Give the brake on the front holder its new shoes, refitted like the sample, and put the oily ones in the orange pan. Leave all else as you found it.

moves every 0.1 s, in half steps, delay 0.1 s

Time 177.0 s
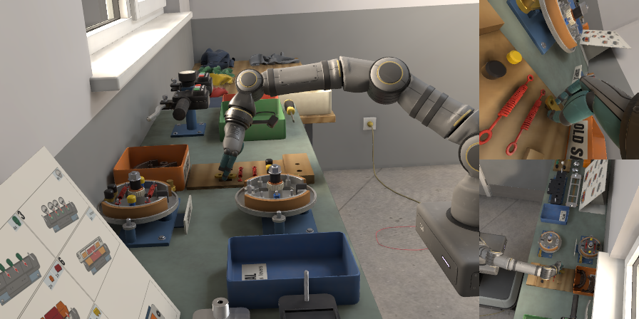C520 R482608536469595506481500402006t513525604i513552605m505537561e576562550

R500484500m500500497
R502474492500506500500t501508498
R504466480500518500500
R510464463500530500500m500500497
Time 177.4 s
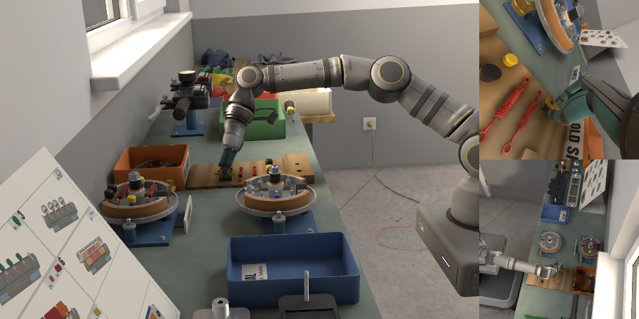C520 R482605535469595506480500402006t513526604i513552606m505537558e576561550

R515466452500540500500
R516470446500544500500
R514474444500546500500m500500498
R514476444500548500500
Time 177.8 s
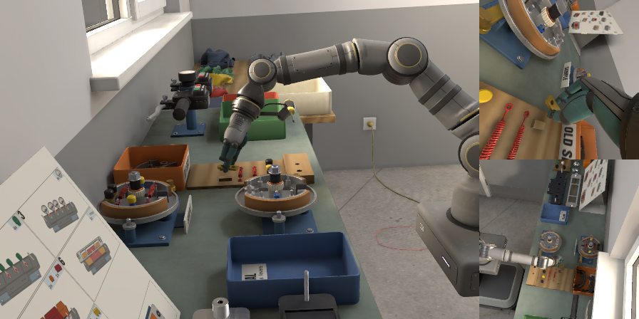C520 R485599527472595514457500410006t513526604i513552606m505537555e583550546

R515478442500548500500
R515478442500548500500m500501499
R514480444500548500500
R512480443500548500500
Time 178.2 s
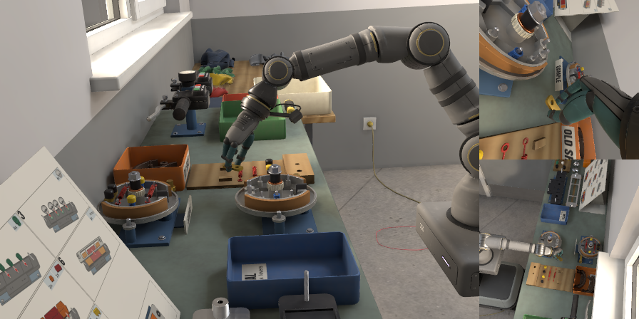C520 R487596517477595521433501426006t513526604i513552606m505537553e590541536

R512480443500548500500
R512482443500546500500
R514482444500548502500
R514484444500548502500
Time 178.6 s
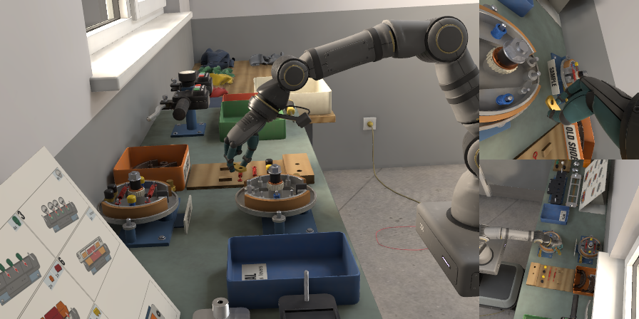C520 R490593508484595527415501448007t513526604i513552606m505538553e594537525

R514484444500548502500
R512486445500548500500
R512490445500548500500
R511494449500544500500
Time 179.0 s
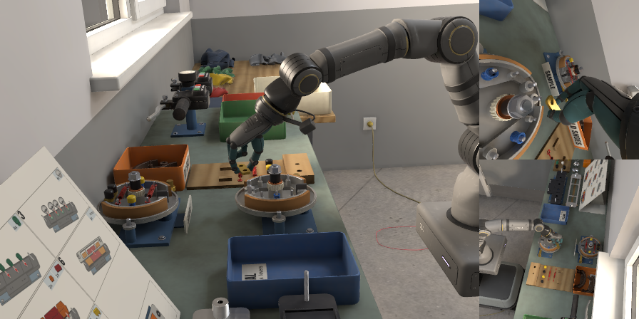C520 R493590498492595531403500474007t513526604i513552606m505538553e596536517

R509498457500538500500
R507504469500530500500
R504508480500520500500
R502508490
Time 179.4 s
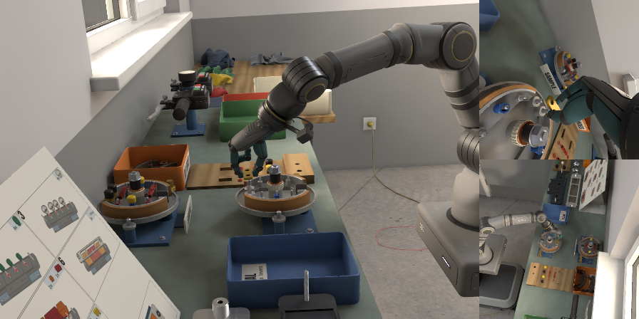C520 R495590491499595532400500496007t513526604i513552606m505538553e593538512

R503506497500504500500
hold
hold
hold
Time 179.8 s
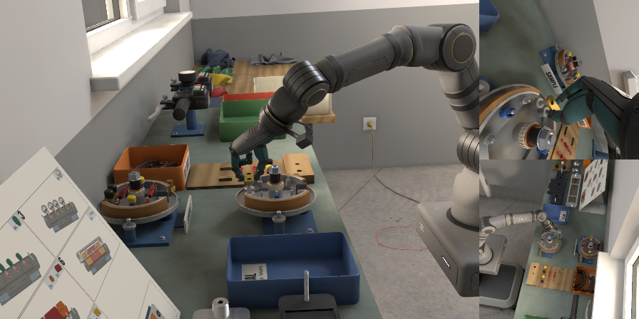C520 R495591490500595532400500499007t513526604i513552606m505538553e592538510

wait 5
R500500502500500502500
R500504500497500505500
R500506500496500507500
R500506500
R500506500
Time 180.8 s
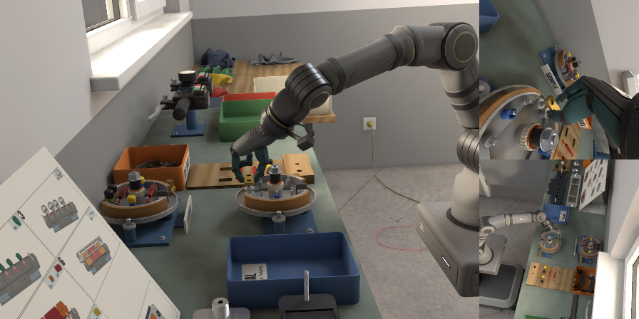C520 R495592489497595531400497499007t513526604i513552606m505538553e593538511

hold
R500504502
R500504502
R500506502
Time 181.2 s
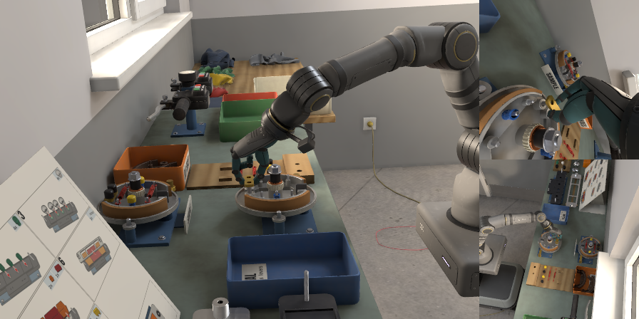C520 R495593489497595531400497499007t513526604i513552606m505538553e594538511

R500508502
R500510502i502491497
R500510502
R500510500
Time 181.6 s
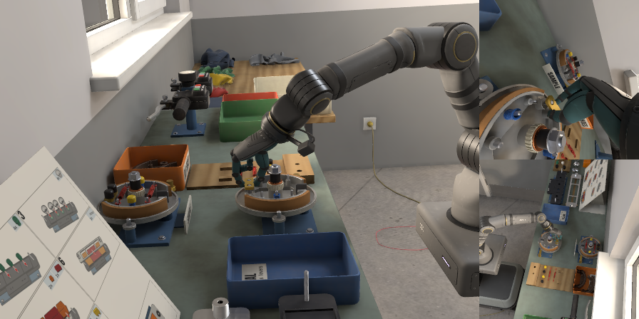C520 R495595489497595531400497499006t513526604i513552606m505538553e593538510

R500510500
R500510500
R500506502
hold
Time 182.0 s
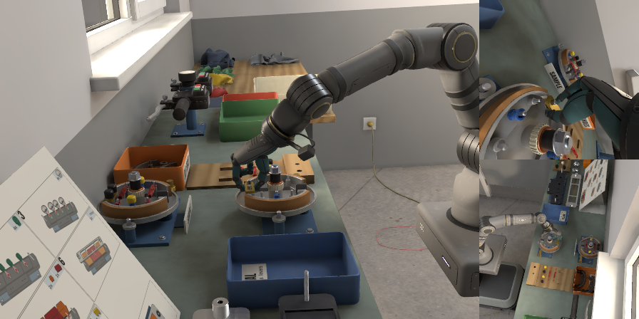C520 R495596489497595531400497499007t513526604i514552605m505538553e593538510

hold
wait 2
Rt501506499i500494498
Rt500502500i500498500
Rt500499500i500501500
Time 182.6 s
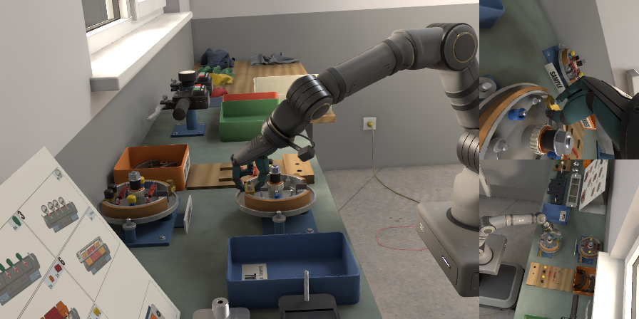C520 R495597489497595531400497499007t513525605i513552605m505538553e593538510

Ri500501500
Rt500498500i500502500
Rt500498500i500502500
Rt500497500i500503500
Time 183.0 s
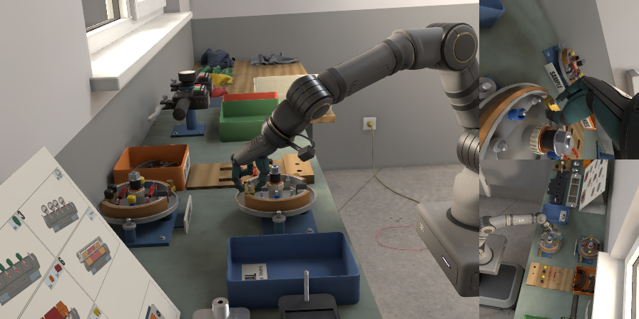C520 R495597489497595531400497499010t512524605i513554606m505538553e593538510

Rt500498500m500500502
Rm500500505
hold
R500496502m500499503
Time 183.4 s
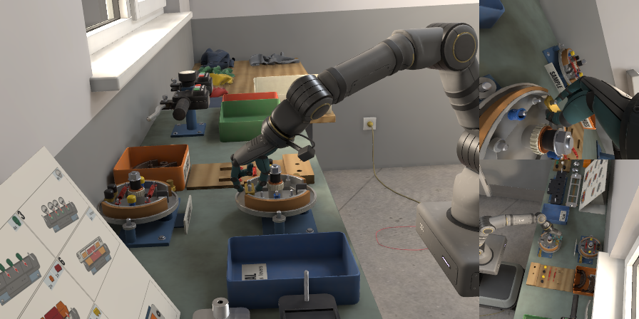C520 R495597489497595531400497499013t512522605i513557606m505537556e593538510

R500480502i499500500m500500502
R499462506m500500502
R499460534491498502500
R495468571481498504500m500500502
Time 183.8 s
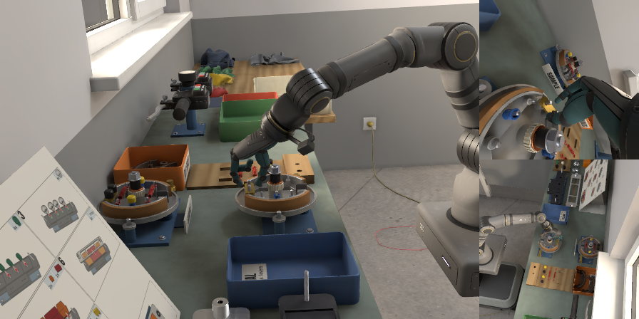C520 R495593490496595530400497499013t512521605i513557606m505537559e594538510

R493486605468496505500m500500502
R491500623462496504500
R492510631460494506500m500500502
R491516633462494506500
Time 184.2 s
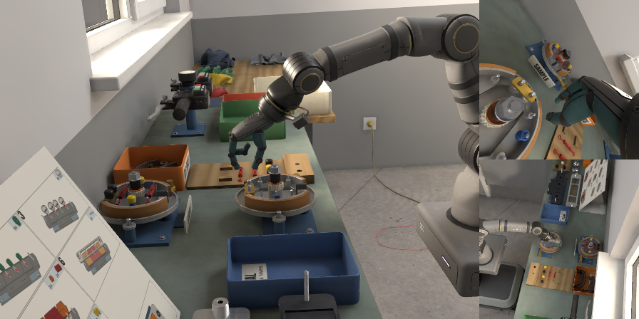C520 R494591506494599512400494497013t512521605i513557606m505537561e599535517

R491520633461496508500
R491526633462496506500e490514576
R490530631462496506500
R491532625462494506500
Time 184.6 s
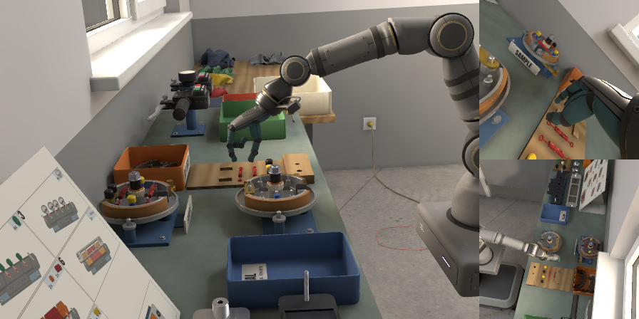C520 R492596531490599486401490496013t512521605i512557606m505537562e598536532

R493532607468496505500
R496530585474496505500
R496526554483498502500
R497522530
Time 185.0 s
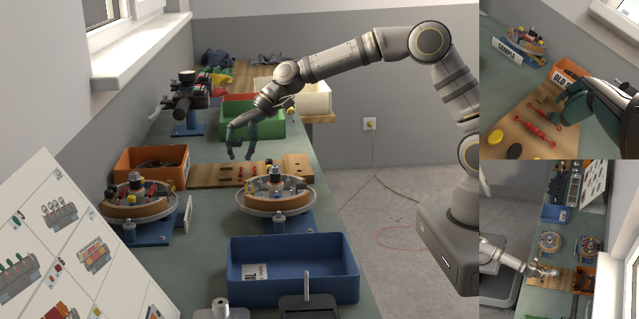C520 R491600546489595471401487496013t512521605i512557606m505537562e595541542

R499514512496500501500
hold
hold
hold
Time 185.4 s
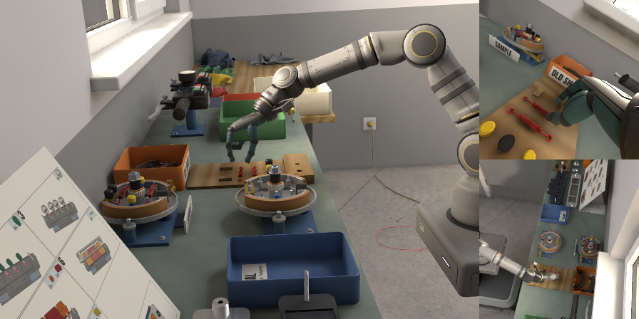C520 R491603548488594468401486496013t512521605i512557606m505537562e594543546

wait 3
Rt500502499i500497499
Rt501506499i501493499m500500499
Rt500503500i500496500m500499500
Rt500501500i500499500
Rt500505499i500495499m500500499
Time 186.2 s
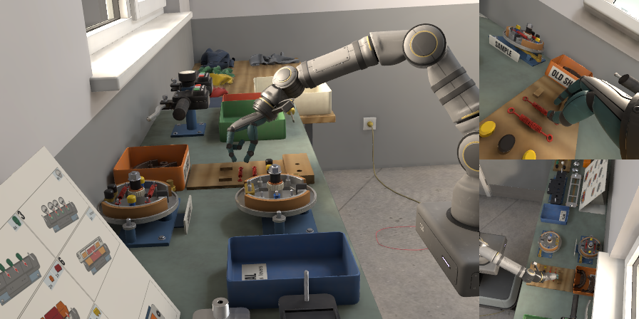C520 R491603548488594468401486496007t513525604i513552605m505537562e594543546

Rt500499500i500499500m500500501
R498506500t500503499i500496499m500500499
R498522500t500499501i500503501m500500501
R500530498502500498500
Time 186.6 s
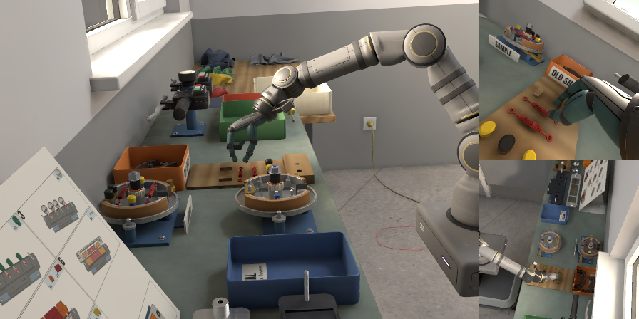C520 R490603548488594468401486496004t513527604i513550605m505536562e594543546

R500530498
R500522498
R500514500500502500500
hold
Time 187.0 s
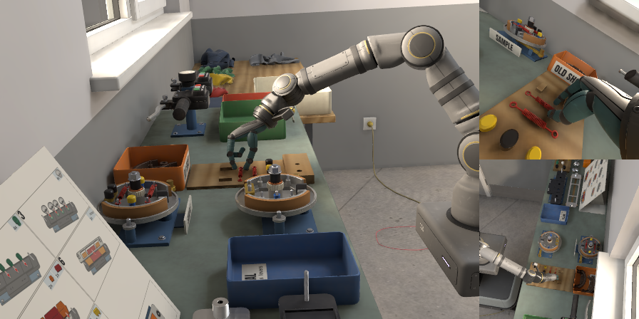C520 R490608548489594469401487496006t513526605i513553606m505536562e593544547

hold
Rt499499500
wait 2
Rt500501500i500498499
Rt500505499i501494498m500500499
Rt500507498i501492498m500500497
hold
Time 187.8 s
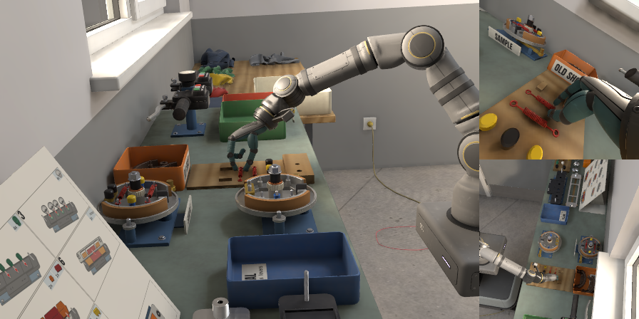C520 R491608548488594469401487497004t513527604i513550605m505537562e594544547

Rm500500497
Rt500503499i500497499m500500497
R500494500t500501500i500498500
R500486500m500500498
R501470488
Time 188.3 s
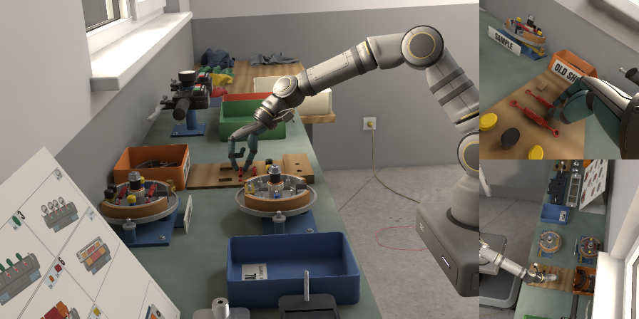C520 R491608548488594469401487497001t513529604i513548605m506537558e594544547

R505456468t500503499
R509446441t500504499i500497499
R516444416500502500500
R519448396
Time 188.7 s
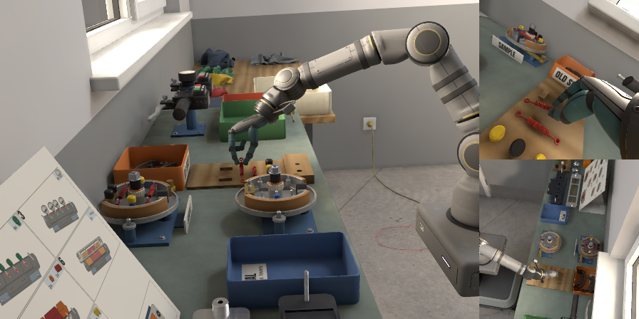C520 R491602543488594469401486497000t513530604i514547605m506537557e596541543

R521454386500502500500
R518464401t500496501i500503501m500500506
R511480439t500501500i500499500m500500505
Rt500503499i501496498m500500501
